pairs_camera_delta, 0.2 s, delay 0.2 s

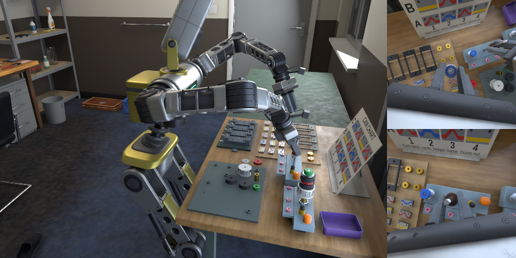R 387 80 1165, 49 77 41, 9 42 -90, 25. L 413 -88 1286, 34 94 7, -72 31 -62, 25. Base. Camera 703, -2 -90 -43

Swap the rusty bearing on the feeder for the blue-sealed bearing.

R: position x=+0 y=-44 z=-21 rotation rx=+0.3 ry=+0.4 rz=-1.1 grip=-12 | L: position x=-1 y=+0 z=+0 grip=-12 | base forward=+0 left=+0 turn_left=+0.0
